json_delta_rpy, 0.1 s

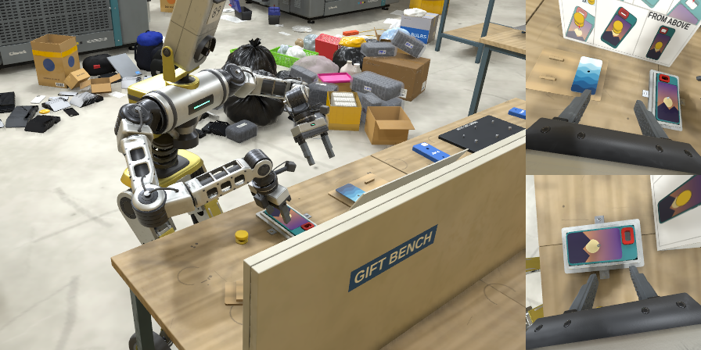R 449 -79 79, 11 37 -92, 98 -21 3, 56. L 433 199 137, 61 -20 -77, -31 -95 0, 77. Base. Camera 1083 -1150 929, -47 73 -50, 83 55 2

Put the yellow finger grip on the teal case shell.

{"right": {"position": {"x": -12.0, "y": -13.0, "z": -3.2}, "rotation": {"roll": -3.9, "pitch": 0.9, "yaw": 1.0}}}
